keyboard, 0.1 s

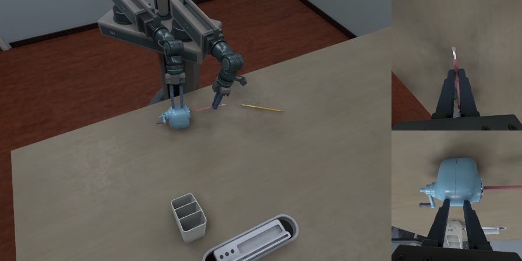R -76 850 745, 5 82 -57, 100 -1 7, 26. L 90 887 778, -22 97 -4, 24 1 -97, 8. Camera 958, 0 81 58, 100 0 0

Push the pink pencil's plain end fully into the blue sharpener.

L> a3 s1 x8
